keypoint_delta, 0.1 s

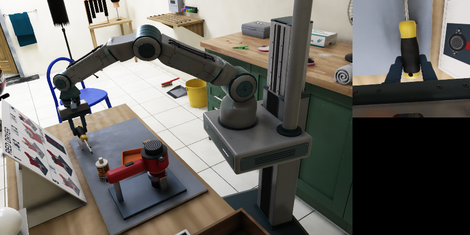R -453 576 1012, -1 100 1, -86 -1 -51, 33. Base. Camera 647, -4 48 88, 100 9 0

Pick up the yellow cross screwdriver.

R507459495468501498492496499 B500500500
